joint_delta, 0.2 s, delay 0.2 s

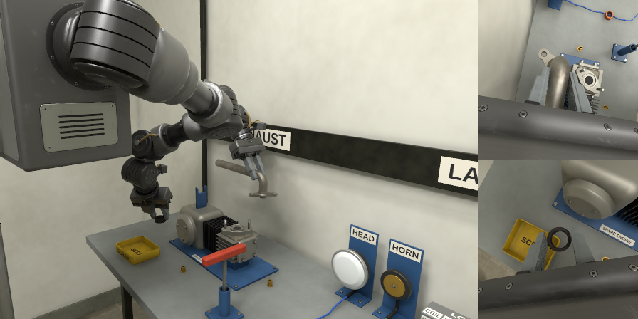R joints 71 -18 -119 93 -56 -53 -20, 393 151 148, 48 32 -82, 56 -83 1, 35. L joints 90 1 -121 56 -30 35 -112, 632 -50 273, -7 -57 -82, -99 11 0, 27. Torso joints 926. Camera -176 -733 561, 71 67 -22, 69 -72 1

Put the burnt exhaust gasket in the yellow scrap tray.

R440502463433734559144465 L501499499501499499501473 T501
